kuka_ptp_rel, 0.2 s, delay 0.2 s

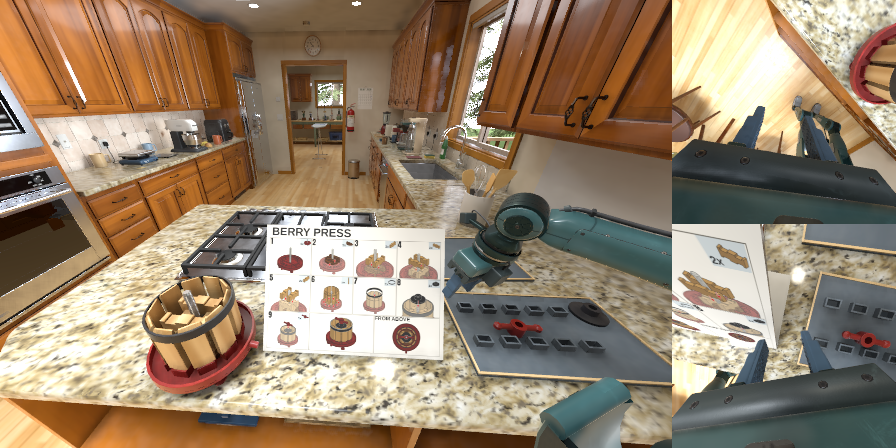R joints 126 93 -120 123 85 -82 28, 377 -398 166, 26 3 -96, 5 -100 -1, 46. L joints 105 80 -82 105 -82 112 -145, 377 424 270, -1 1 -100, 15 -99 -2, 52. Torso joints 484. Base. Camera 115 -29 525, 83 -28 -48, -31 -95 0

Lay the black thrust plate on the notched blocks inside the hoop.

R: PTP_REL {A1 -1.58, A2 3.96, A3 1.56, A4 -4.33, A5 -5.56, A6 -0.28, A7 7.31}
R: GRIP(55.3)
